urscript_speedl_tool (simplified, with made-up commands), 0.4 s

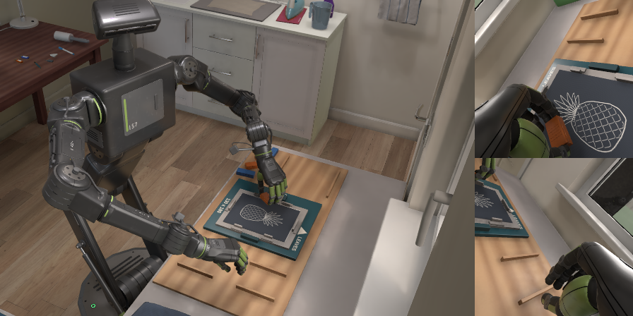R 37 1069 979, 29 95 8, 92 -30 26, 12, tips 15 33 124, 21 60 125, 4 60 125, -12 61 122, -28 62 109. L 151 1095 1318, 0 100 1, -54 -1 84, 38, tips 16 -20 124, 21 -73 125, 5 -73 126, -12 -66 121, -28 -68 110. Base. Camera 1181, 3 58 81, 100 -5 0

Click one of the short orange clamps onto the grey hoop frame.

right: speedl(in_tool([-0.001, -0.002, 0.000, 0.00, 0.00, 0.00]), a=5)
right: rq_move(224)
right: set_thumb([0.000, 0.000, 0.000])
right: set_index([0.000, 0.000, 0.000])
right: set_middle([0.000, 0.000, 0.000])
right: set_ring([0.000, 0.000, 0.000])
right: set_little([0.000, 0.000, 0.000])
left: speedl(in_tool([0.125, -0.192, -0.004, -0.01, 0.00, -0.82]), a=5)
left: rq_move(193)
left: set_thumb([0.000, 0.000, 0.000])
left: set_index([0.000, 0.000, 0.000])
left: set_middle([0.000, 0.000, 0.000])
left: set_ring([0.000, 0.000, 0.000])
left: set_little([0.000, 0.000, 0.000])
set_base([0.000, 0.000, 0.000])
